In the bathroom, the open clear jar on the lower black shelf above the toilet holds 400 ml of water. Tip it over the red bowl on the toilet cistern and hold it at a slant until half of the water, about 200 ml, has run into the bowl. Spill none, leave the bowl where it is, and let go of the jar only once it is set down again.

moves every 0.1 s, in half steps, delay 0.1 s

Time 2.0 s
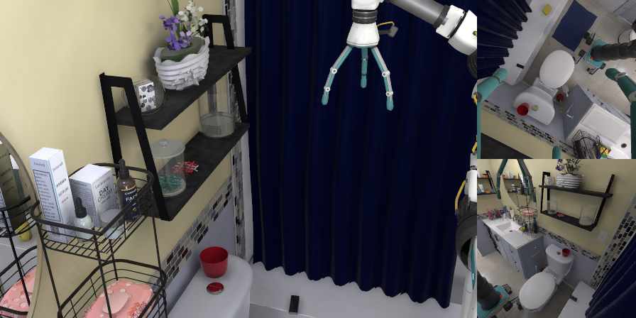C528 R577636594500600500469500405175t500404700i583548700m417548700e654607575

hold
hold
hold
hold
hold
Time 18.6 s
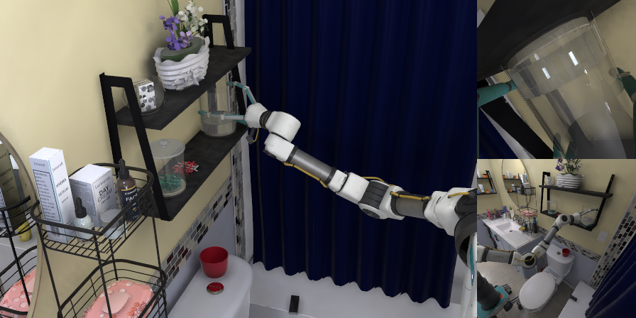C528 R480678691431500572463414465144t500434700i587551698m442536700e599725602

R515466483e510488511
R536462464500498502500
R558464440
R578476419500496502500
R590482405500494502500
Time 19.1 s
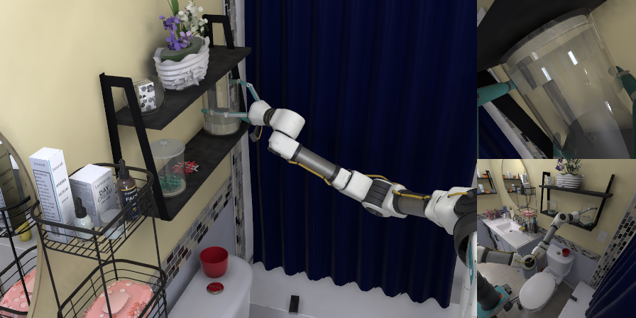C528 R486674685430500572464414465144t500432700i588549698m443535701e608727605

R596490398
R598494397500494502500
R592508395497494503500
R583526397495492505500e595540499
R565556405490492508500
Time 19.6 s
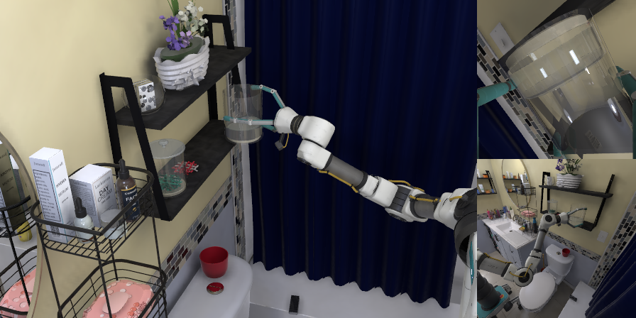C528 R505674664427500568466413464144t500432700i588549698m443535701e628735607

R546582417487490511500
R521606433482490514500
R503618447482490516500
R492624457479490517500
R488626458479490517500
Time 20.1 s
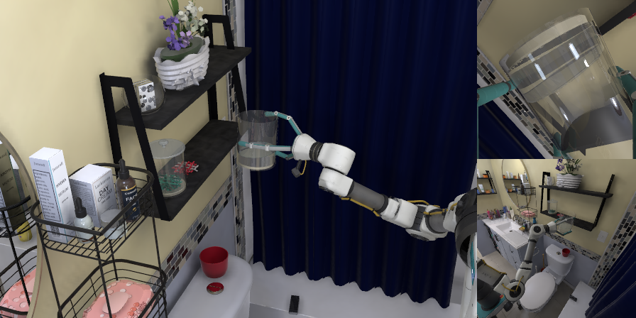C528 R511695648422500563477407471144t500432700i588549698m443535701e638753596

R487626460480490516500
R485626459480490516500t500501500m499497498e519578406
R481626460478492515500m498496497e514570404
R477624461477490517500t500504500m498497496
R468624461478490515500t500511500m502504497
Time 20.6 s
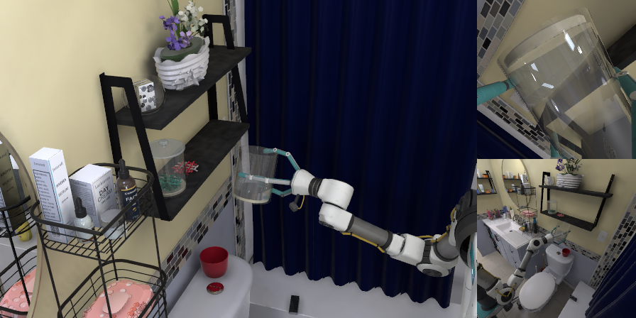C528 R507723640418500557489402485145t500426699i584546700m439528698e642770575

R464622464478490515500t500518501m506511500
R455620466476490515500t500524501m509516502
R448618468476490515500
R441614471476490515500
R435610473476490513500
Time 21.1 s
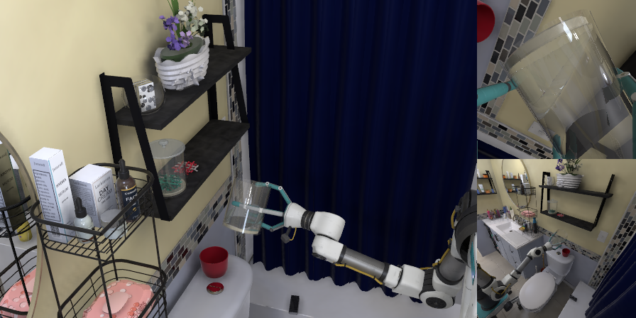C528 R498750633414500550501400501145t500435699i586551698m441538698e635779555

R428606476476488513500t500496501m501493502
R421602478476488513500t500494501m502489502
R416598481476490513500t500495502m504487503
R409592483477490511500t500506502m510497502
R404588486477490511500t500518502m515508501
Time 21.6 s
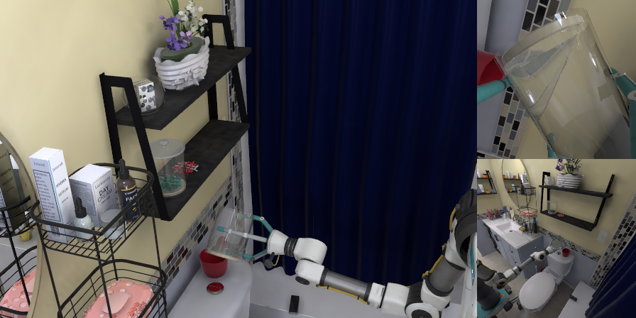C528 R481774629410499543509402517147t500421699i582544701m436523700e619779546

R404582488477490509500t500524502m516513500
R408576489477492509500
R418564492480492507500
R430552493482494506500m501501499
R448538495487494503500t500514501m501501499
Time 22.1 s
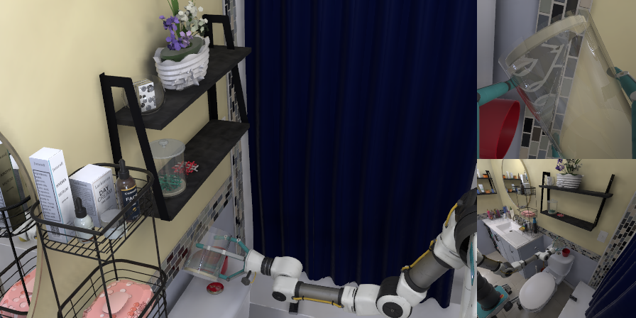C528 R460792627407499537514406532144t500431700i586548699m441533700e598770548

R468520494491496502500i476486507m503502499
Ri479484507m507503500
Rm511505501
Rt500515501m513506501
hold
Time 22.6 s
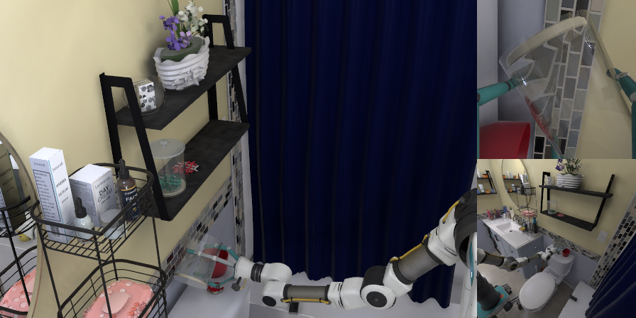C528 R455796627407499536515408537145t500431700i585549699m440533699e593766550

hold
hold
hold
hold
hold
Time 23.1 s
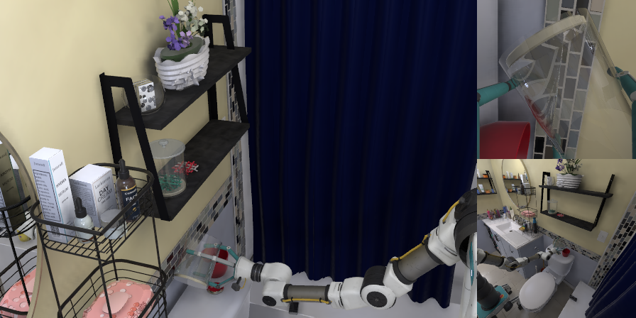C528 R455796627407499535515408537144t500432700i587548698m442535699e593766550

hold
hold
R504494499496500501500
R506496500491500502500
R510496502486500505500
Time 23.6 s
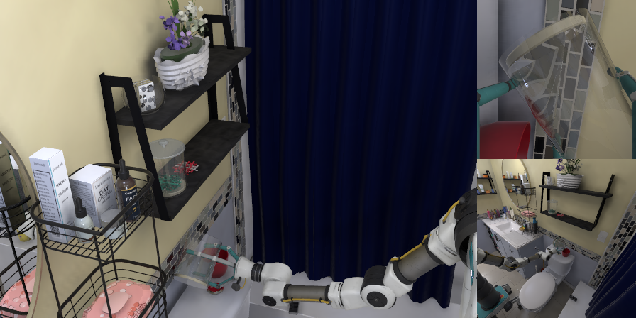C528 R455796627407500536515409538144t500432700i587548698m442535699e593767551

R510496502484500506500
R512496503482500506500
R511496505482500506500
R513496505482500506500
R511494507482500506500
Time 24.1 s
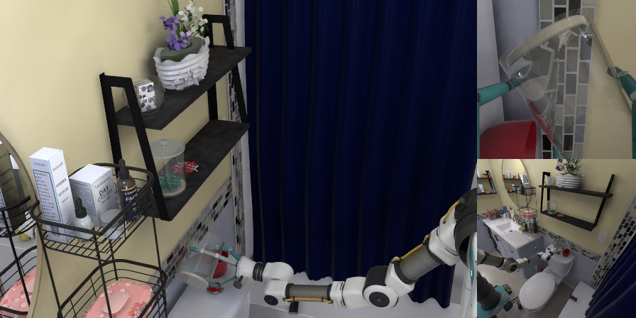C528 R457797628407500536518414548144t500432700i587548698m442535699e595767552

R509496506482500506500
R509494506484500506500
R507494506486500505500
R505492503488500505500
R504490501489500503500
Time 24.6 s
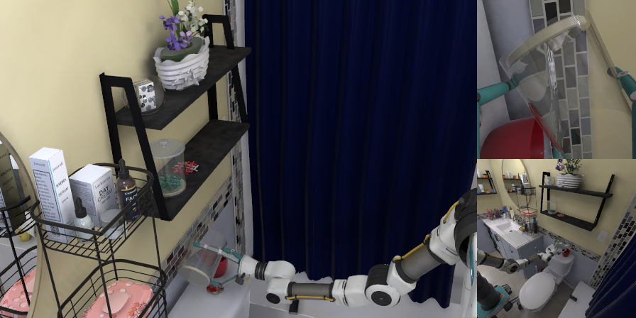C528 R458798630407501536521421557144t500432700i586549698m442535699e597767554

R502490499491500504500
R501490496493500502500
R501492496493500502500
hold
R503492497495500503500
